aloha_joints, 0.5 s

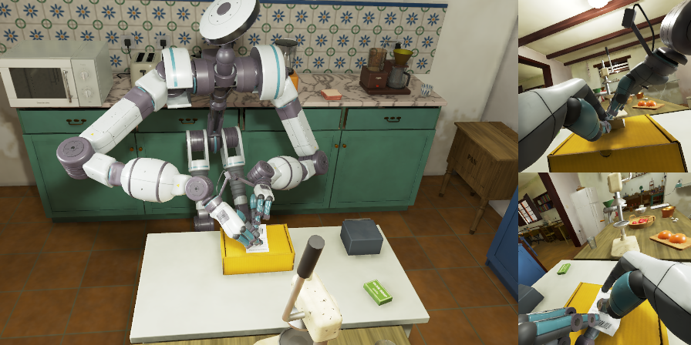R joints 85 51 -77 117 35 -39 100, 702 -17 115, 3 72 -70, 100 -7 -2, 6, tips 22 39 153, 24 77 155, 9 54 92. L joints 36 29 -43 129 -34 -53 76, 641 0 114, 68 -34 -65, -72 -14 -68, 0, tips 22 -49 152, 25 -64 155, 9 -56 78. Torso joints 434. Base. Camera 1706 -341 1034, -81 26 -53, 28 96 4
[0.628, 0.498, -0.755, 2.257, -0.591, -0.922, 1.324, 0.00, 0.022, -0.049, 0.152, 0.025, -0.064, 0.155, 0.009, -0.056, 0.078, 1.486, 0.899, -1.339, 2.043, 0.618, -0.680, 1.740, 0.05, 0.022, 0.039, 0.153, 0.024, 0.077, 0.155, 0.009, 0.054, 0.092, 0.434, 0.000, 0.000, 0.000]

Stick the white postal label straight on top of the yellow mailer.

[0.656, 0.501, -0.756, 2.263, -0.525, -0.962, 1.288, 0.00, 0.022, -0.048, 0.152, 0.025, -0.066, 0.155, 0.009, -0.055, 0.079, 1.427, 0.887, -1.328, 2.033, 0.548, -0.663, 1.756, 0.05, 0.021, 0.040, 0.153, 0.023, 0.077, 0.155, 0.009, 0.054, 0.093, 0.434, 0.000, 0.000, 0.000]
